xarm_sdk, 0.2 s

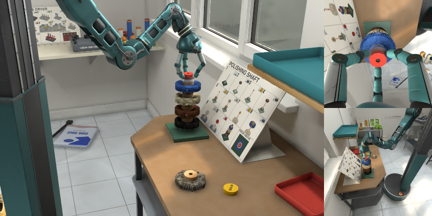R 443 313 266, -1 0 -100, -99 17 0, 46, tips 0 -31 152, 27 16 152, -27 15 152. Base. Camera 577 -1120 749, -15 90 -40, 99 16 0
arm.set_servo_cartesian([443.0, 313.5, 266.3, 179.8, -0.3, -99.5])
arm.set_gripper_position(262)
arm.move_thumb(0.0, -31.1, 152.1)
arm.move_index(27.0, 15.6, 152.1)
arm.move_middle(-26.8, 15.5, 152.0)
base.move(0.0, 0.0, 0.0)

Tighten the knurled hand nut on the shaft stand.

arm.set_servo_cartesian([443.1, 312.7, 266.2, 179.7, 0.2, -74.5])
arm.move_thumb(0.0, -31.6, 152.7)
arm.move_index(27.7, 15.7, 151.6)
arm.move_middle(-27.2, 16.4, 152.5)
